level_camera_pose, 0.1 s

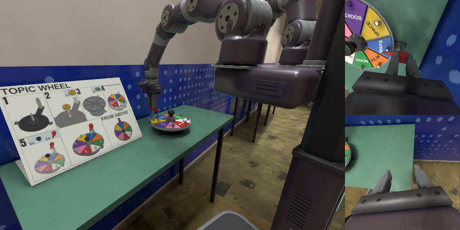R 345 175 1098, -56 79 27, 43 0 90, 62. L -106 258 898, 1 100 0, -79 1 62, 23. Base. Camera 361, 1 32 95, 100 -3 0
R586544524444579527543500590062 L473565474501600500421501562023 B500500500

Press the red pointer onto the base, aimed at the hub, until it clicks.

R586544525444579527543500590062 L473565475501600500421501562000
